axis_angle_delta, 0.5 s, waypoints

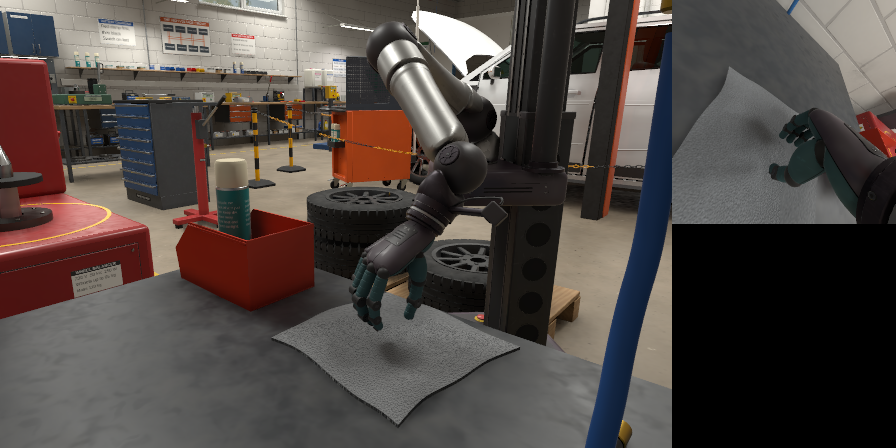R 331 559 41, 3 -6 -100, 89 45 0, 43, tips 15 18 124, 21 76 126, 4 76 125, -13 76 122, -28 78 109. Camera 430 1182 346, -3 -97 -26, -100 3 0

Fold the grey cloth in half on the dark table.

position: 0.3 1.4 0.0; rotation: 0.08 0.02 1.00 9.2; gripper: 4.3; thumb: 0.0 0.0 0.0; index: 0.0 0.0 0.0; middle: 0.0 0.0 0.0; ring: 0.0 0.0 0.0; little: 0.0 0.0 0.0
